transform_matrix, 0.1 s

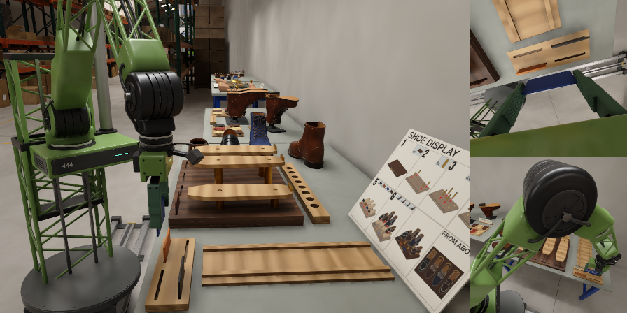R 859 -109 143, -1 0 -100, 75 -66 -1, 89. Base. Camera 1443 -460 467, -69 67 -29, 69 72 1
matrix: 0.656 0.755 -0.007 0.859 0.755 -0.656 0.001 -0.109 -0.004 -0.006 -1.000 0.143; gripper: 0.089
base: 0.000 0.000 0.000

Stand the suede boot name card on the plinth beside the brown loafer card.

matrix: 0.656 0.755 -0.004 0.858 0.755 -0.656 -0.001 -0.108 -0.004 -0.003 -1.000 0.144; gripper: 0.085
base: -0.029 0.024 0.007
